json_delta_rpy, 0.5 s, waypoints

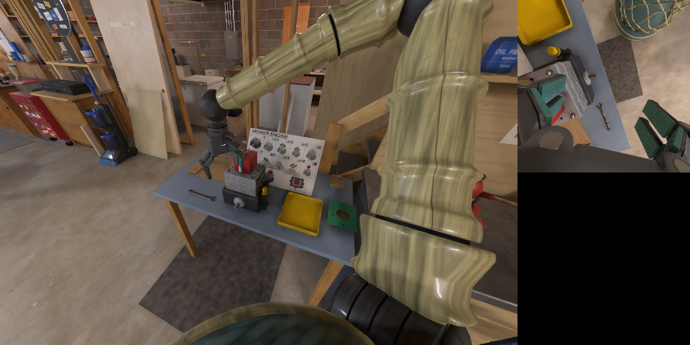R 621 -209 296, 0 0 -100, 0 100 0, 112. Base. Head -32 38. Camera 123 -46 681, 67 -42 -62, -53 -85 0

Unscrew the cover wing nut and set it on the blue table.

{"arm": {"position": {"x": 86.7, "y": -130.8, "z": 33.4}, "rotation": {"roll": 0.5, "pitch": -0.1, "yaw": 33.3}}, "base": {"forward": 0.2, "left": 0.0, "turn_left": 0.0}, "head": {"pan": 0.1, "tilt": -0.1}}
